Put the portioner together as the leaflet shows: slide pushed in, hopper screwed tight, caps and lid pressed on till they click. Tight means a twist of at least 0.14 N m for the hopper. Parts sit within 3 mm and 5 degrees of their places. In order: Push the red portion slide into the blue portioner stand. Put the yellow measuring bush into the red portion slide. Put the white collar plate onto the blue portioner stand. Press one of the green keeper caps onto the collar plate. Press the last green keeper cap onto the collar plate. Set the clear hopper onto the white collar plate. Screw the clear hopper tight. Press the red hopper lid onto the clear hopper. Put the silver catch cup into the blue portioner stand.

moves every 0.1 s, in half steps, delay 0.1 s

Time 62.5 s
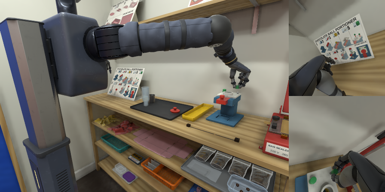C514 R629542440499600500600501496009t516534624i523559625m505556625r490543556l478542551e561483373 L429526538500600501468501405072t515512623i515395623m506456574r490460566l479461560e344504512

hold
hold
hold
hold
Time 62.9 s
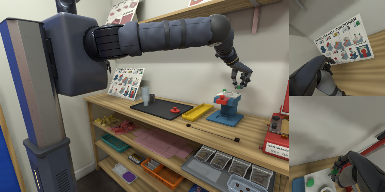C514 R630542440500600499600500496010t515533624i523559625m507557625r490543556l478542551e561482374 L429526538500600501468501405072t515512623i515395623m506456574r490460566l479461560e344504512

R496512498502500501500
R495522497
R496522498t501513496
R499518502i499493498
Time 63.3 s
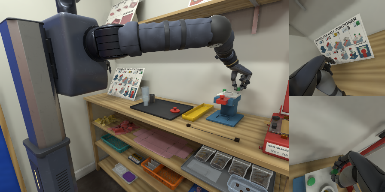C514 R629545439500600500600500496010t515533624i523559625m507557625r490543556l478542551e561483373 L429526538500600501468501405072t515512623i515395623m506456574r490460566l479461560e344504512

R499516502t501514495
R500516500i499493497
R500516500m499494497
R500514500i498492497
